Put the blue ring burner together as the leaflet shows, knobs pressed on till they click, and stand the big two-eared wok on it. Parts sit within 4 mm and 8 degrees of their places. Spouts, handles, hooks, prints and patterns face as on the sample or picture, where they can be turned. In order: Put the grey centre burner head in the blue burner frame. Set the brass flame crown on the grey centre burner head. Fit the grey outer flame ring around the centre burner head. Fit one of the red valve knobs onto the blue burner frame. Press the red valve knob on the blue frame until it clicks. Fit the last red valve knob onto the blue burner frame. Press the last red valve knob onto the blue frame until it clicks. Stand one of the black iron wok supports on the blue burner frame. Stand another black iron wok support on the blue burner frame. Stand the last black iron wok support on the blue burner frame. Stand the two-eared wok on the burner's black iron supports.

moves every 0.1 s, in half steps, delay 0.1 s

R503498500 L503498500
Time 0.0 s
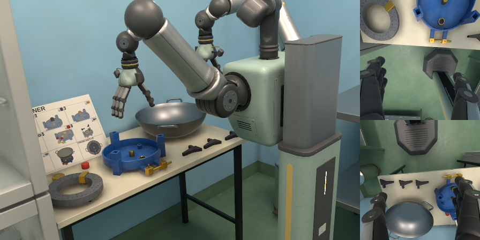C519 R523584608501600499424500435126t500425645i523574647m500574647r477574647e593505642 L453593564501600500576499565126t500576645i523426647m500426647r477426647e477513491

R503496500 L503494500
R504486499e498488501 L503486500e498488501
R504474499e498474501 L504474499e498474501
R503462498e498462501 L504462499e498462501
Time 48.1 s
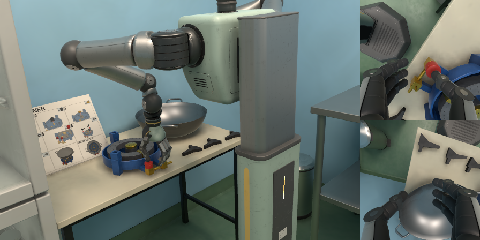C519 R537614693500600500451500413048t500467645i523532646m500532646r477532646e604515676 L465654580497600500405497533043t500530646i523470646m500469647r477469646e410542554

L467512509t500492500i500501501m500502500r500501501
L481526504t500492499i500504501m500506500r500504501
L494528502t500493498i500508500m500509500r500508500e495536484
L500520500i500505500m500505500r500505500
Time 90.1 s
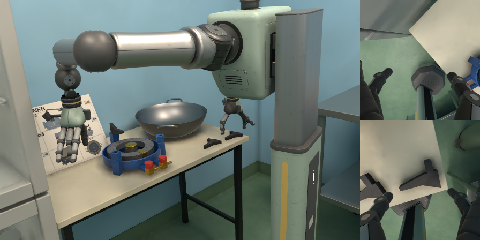C519 R557660666502600501590498544107t500437645i523603629m500562647r477600631e611545692 L411613520500600500507500600108t500564645i523398629m500438647r477397629e450528461

R502500499
R501510502
R500520504
R501528502
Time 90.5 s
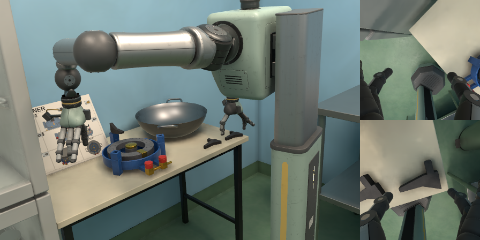C519 R557662666502600501590498544107t500437645i523603629m500562647r477600631e610545692 L411613519500600500507500600108t500564645i523398629m500438647r477397629e450528460

R501532502498500501500
R501530502e498518501
R503524501e504520498
R504514498
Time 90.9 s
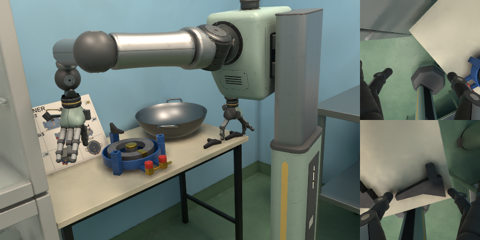C519 R557668666502600500590499544107t500437645i523603629m500562647r477600631e608548693 L411613519500600500507500600108t500564645i523398629m500438647r477397629e450528460

hold
Rt500499500
hold
R502504499
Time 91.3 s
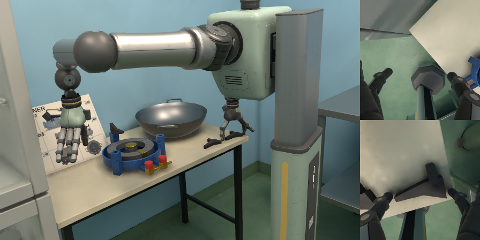C519 R557669666501600500590499544108t500437645i523603629m500562646r477600631e609549692 L411613519500600500507500600108t500564645i523398629m500438647r477397629e450528461

R502502499t500499501
R502498499t500501501m500498501r500502498
Rt500505500m500494500
Rt500505500m500495500
Rm500495500
Rt500503500m500495500
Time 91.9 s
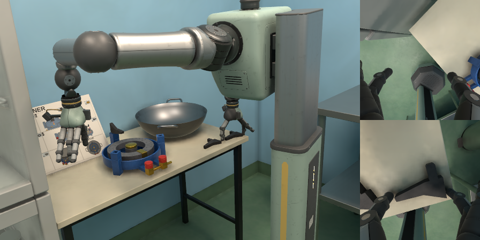C519 R556669666501600500590499544101t500439645i523603629m500558647r477600632e609549692 L411613519500600500507500600108t500564645i523398629m500438647r477397629e450528461

Rm500495500
Rt500503500m500500501
Rt500504500m500501500
Rt500502501i500499501m500494501
Rt500506501i500495504m500487500r500500499
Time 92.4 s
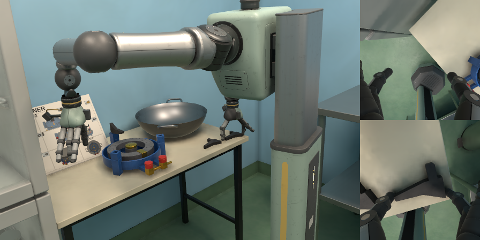C519 R556669666501600500590499544097t500442645i523603629m500556647r477600632e609549692 L411613519500600500507500600108t500564645i523398629m500438647r477397629e450528460

Rt500510501i500494505m500481500r500497503
Ri500494505m500483500r500494504
R502498499t500512501i500494505m500483500r500494504
R501488502i500494505r500494504
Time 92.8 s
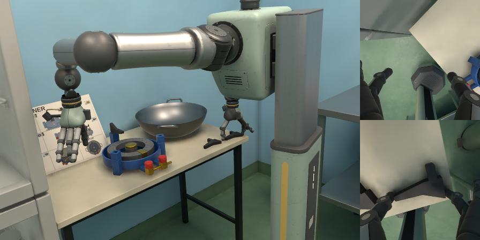C519 R557669666501600500590499544093t500442645i523597634m500553647r477595635e609549692 L411613519500600500507500600108t500564645i523398629m500438647r477397629e450528461

R497476503i500493505r500493504
R494464507i500493504r500493504
R491458510i500495503r500493504
R490460513i500494503r500493504
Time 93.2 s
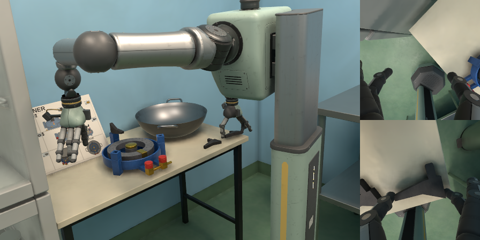C519 R556664667501600500590499544093t500442645i523589640m500553647r477587640e610548692 L411613520500600500507500600108t500564645i523398629m500438647r477397629e450528460

R492468512i500494504r500493503
R495482509
hold
Ri500500499r500499501
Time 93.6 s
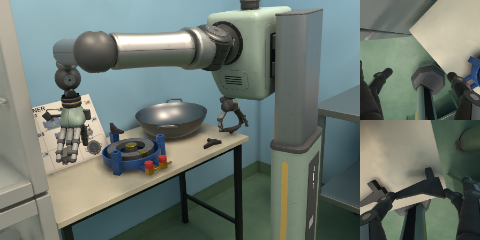C519 R554658670501600500590499544092t500443645i523583643m500553647r477579644e612546692 L411613520500600500507500600108t500564645i523398629m500438647r477397629e450528460

hold
R501496497t500513501i500501499m500480500
R500486500t500522500i500498501m500468497r500502499
R495474504t500527499m500460494r500501499
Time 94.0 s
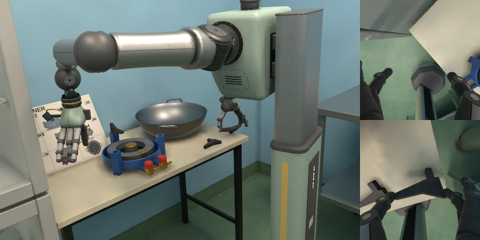C519 R554658670501600500590499544092t500443645i523582643m500553647r477578645e612546692 L411613520500600500507500600108t500564645i523398629m500438647r477397629e450528460

R486462502497500499500i500496501
R472456494495502498500t500527499i500497501r500499500
R449450480489504494500
R424444467484508492500e411484519
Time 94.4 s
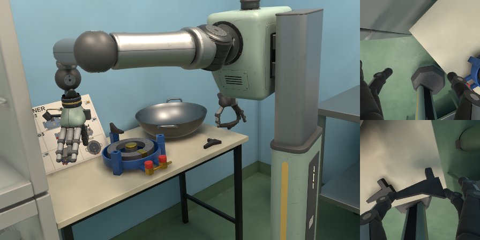C519 R550651670502600498590499543091t500443645i523578645m500552647r477579644e610544692 L411613520500600500507500600108t500564645i523398629m500438647r477397629e450528460

R412440459480510489500e397480517
R411438457478510488500e392470512
R409436457478508489500e392458501
R410438459478508489500e396458495
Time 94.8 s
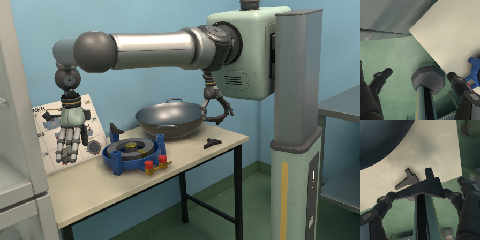C519 R532639661509598483593498537091t500443645i523578645m500552647r477578645e590539696 L410613520500600500507500600108t500564645i523398629m500438647r477397629e450528461

R409444457476510490500e400462487
R406452456476510488500e397474480
R401464454478510488500e392484473
R396478452478510488500e381488458
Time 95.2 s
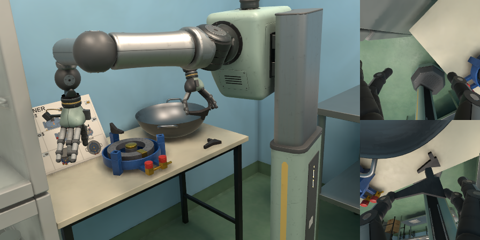C519 R512627652516593466595496531091t500443645i523578645m500552647r477578645e568531693 L411613519500600500507500600108t500564645i523398629m500438647r477397629e450528460

R396494452478508488500e379502448
R398506451479508487500
R398514451479508487500
R397516454479508487500
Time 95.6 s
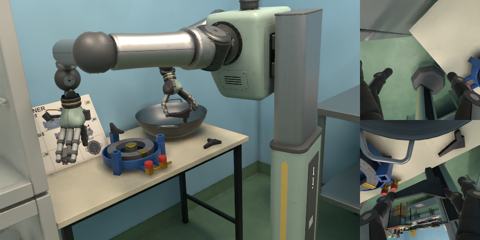C519 R489626641523584450596490526091t500443645i523578645m500552647r477578645e542532683 L410613519500600500507500600108t500564645i523398629m500438647r477397629e450528460

R404518455479508487500
R409516457483510490500e392534376
R429508469487508495500e424528395
R457502481492504497500e454524426
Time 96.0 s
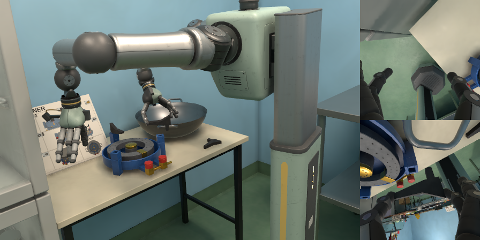C519 R467630630527573437596483522091t500443645i523578645m500552647r477578645e517540660 L410614519500600500507500600108t500564645i523398629m500438647r477397629e450528460

R484498493e478516462
R498498501e491508484
Re498504494
hold
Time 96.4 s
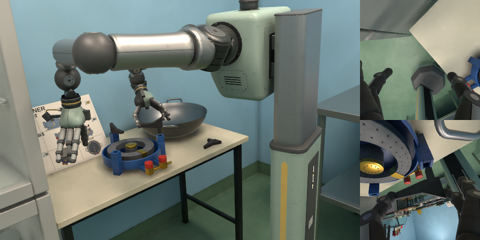C519 R461631627528570434596482522091t500443645i523578645m500552647r477578645e511543650 L411613519500600500507500600108t500564645i523398629m500438647r477397629e450528460

hold
hold
R506496500
R509496501
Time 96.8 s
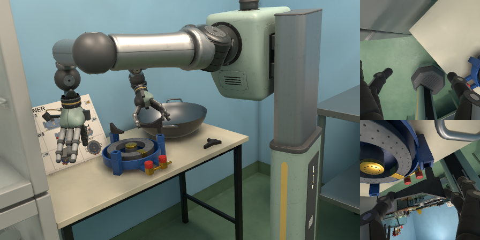C519 R461631627527570434596482521091t500443645i523578645m500552647r477578645e511543650 L410613519500600500507500600108t500564645i523398629m500438647r477397629e450528460

hold
hold
R504496498499500498500
hold
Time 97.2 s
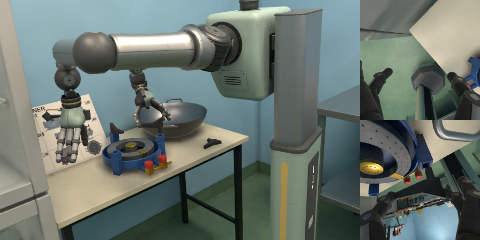C519 R461631627527570434596483521091t500443645i523578645m500552647r477578645e511542651 L411613519500600500507500600108t500564645i523398629m500438647r477397629e450528460

R504500500496500500500
R505506502489502500500
R505512502489502500500
R505518502494500500500
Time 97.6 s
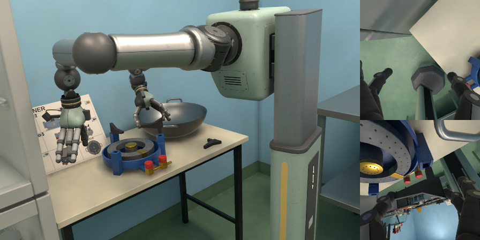C519 R461632627528567431596483522091t500443645i523578645m500552647r477578645e511544650 L410613519500600500507500600108t500564645i523398629m500438647r477397629e450528460

R504524500
R504526498
R504524498
R504522500
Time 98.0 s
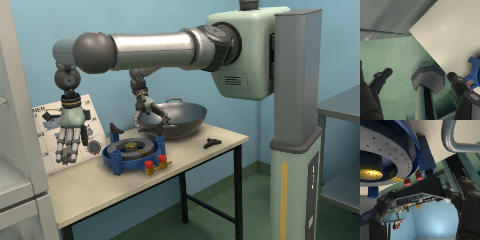C519 R461637627528565429596483522091t500443645i523578645m500552647r477578645e511549648 L410613519500600500507500600108t500564645i523398629m500438647r477397629e450528460

R504514500
R504504500
hold
hold
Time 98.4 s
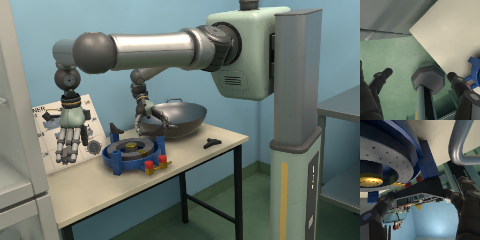C519 R461641627528565429596483522091t500443645i523578645m500552647r477578645e511553647 L410613519500600500507500600108t500564645i523398629m500438647r477397629e450528460

R504496500499502498500t500521500m500468497
Rt500508500m500487500
R504496498499502498500t500499500m500501500
hold
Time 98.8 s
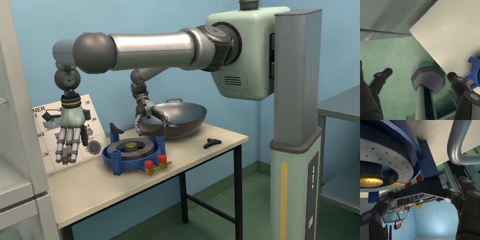C519 R461641628528564429596482521092t500442645i523578645m500552647r477578645e511553647 L410613519500600500507500600108t500564645i523398629m500438647r477397629e450528460

hold
Rt500500501m500501500
Rt500498500i500502499m500503500r500502499
Rt500496501m500505500
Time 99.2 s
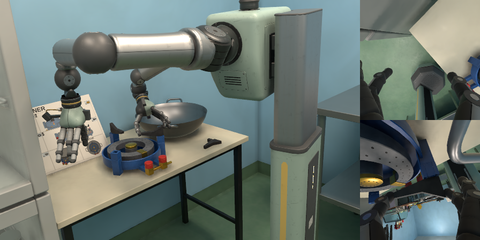C519 R461640627528564429596482521096t500440645i523578645m500554647r477578645e511553647 L411613519500600500507500600108t500564645i523398629m500438647r477397629e450528460

R504496500m500503500
R504484500t500497500i500509495m500504500r500509495
R509468501503500501500i500516491m500504500r500513493
R520456502506498504500i500516490r500517490
R538452508507496506500i500513491r500513491
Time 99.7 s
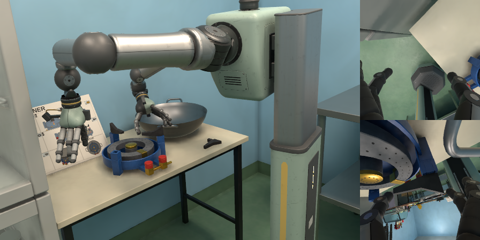C519 R461637627528565429596482521105t500437646i523587640m500560647r477586640e511550649 L410613519500600500507500600108t500564645i523398629m500438647r477397629e450528460

R561462512513494510500i500509493r500510493
R580472517518490512500r500506495e580478605
R589478522521488515500
R593484522523486519500
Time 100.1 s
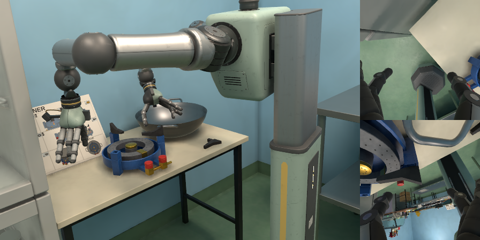C519 R472629630525573437596487523108t500436646i523601631m500561647r477601631e524540668 L410613519500600500507500600108t500564645i523398629m500438647r477397629e450528460

R599490520525486520500i500501499r500501499
R606510521529484518500
R606530521531482518500
R598552522531482518500
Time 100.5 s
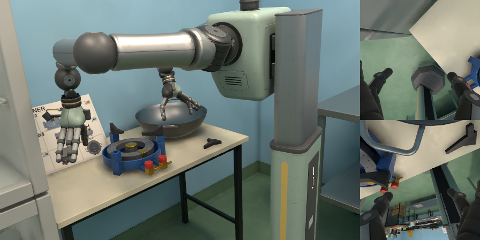C519 R493629636519587455595496532107t500436646i523602629m500561647r477602629e548537686 L411613519500600500507500600108t500564645i523398629m500438647r477397629e450529460

R588568520531482518500
R586576519532482515500
R583578518532482515500
R579576517529482514500
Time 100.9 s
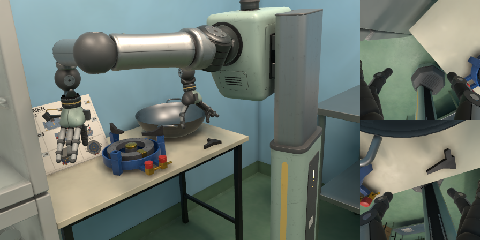C519 R512642641511597479590499544107t500436646i523602629m500561647r477602629e561539692 L411613519500600500507500600108t500564645i523398629m500438647r477397629e450529460

R571570516527484513500
R553552513520490511500
R534532508512494508500
R517514504
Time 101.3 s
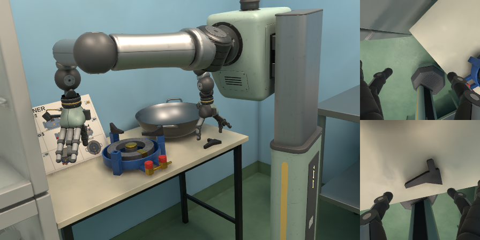C519 R527657645503600499585498553107t500436646i523602629m500561647r477602629e568547693 L411613519500600500507500600108t500564645i523398629m500438647r477397629e450529460

R505504502502498499500
hold
R502498499
R502500499
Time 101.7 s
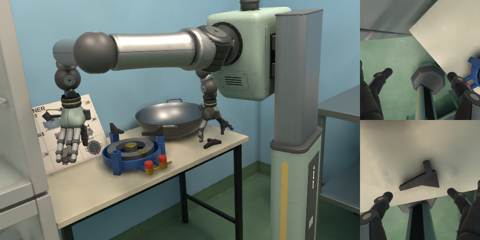C519 R529659646502600501584498555107t500436646i523602629m500561647r477602629e569548693 L411613519500600500507500600108t500564645i523398629m500438647r477397629e450529460

R500512500501500502500
R500524500499500503500
R500534500
R501538502499500503500
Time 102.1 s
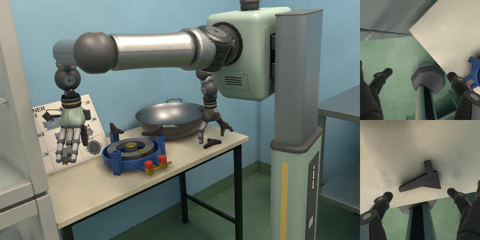C519 R528662646501600501584498555107t500436646i523602629m500561647r477602629e569550693 L411613519500600500507500600108t500564645i523398629m500438647r477397629e450529460

R500534500
R503526501
R503514501
hold
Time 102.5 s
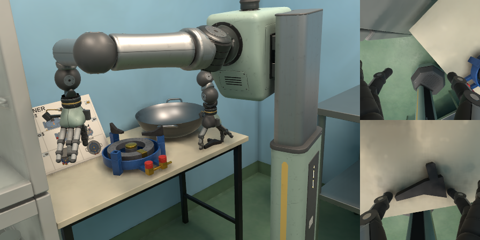C519 R528669646500600501584500555108t500436645i523602629m500562647r477602629e569554692 L411613519500600500507500600108t500564645i523398629m500438647r477397629e450529460

Rt500501499
hold
hold
R504500500
